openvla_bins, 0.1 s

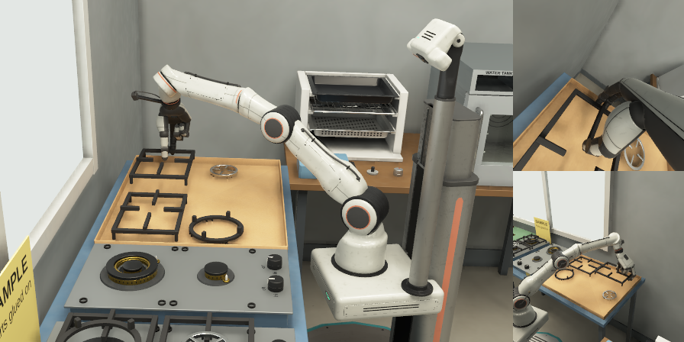R -314 -67 2243, -4 98 20, -1 -20 98, 88, tips 22 12 177, 34 121 178, 9 121 178, -14 61 79, -31 60 72. Base. Camera 1676, 3 -93 -38

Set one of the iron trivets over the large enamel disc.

129 129 127 127 128 128 137 128 128 128 128 128 128 128 128 128 128 128 128 128 128 128 128 128 128
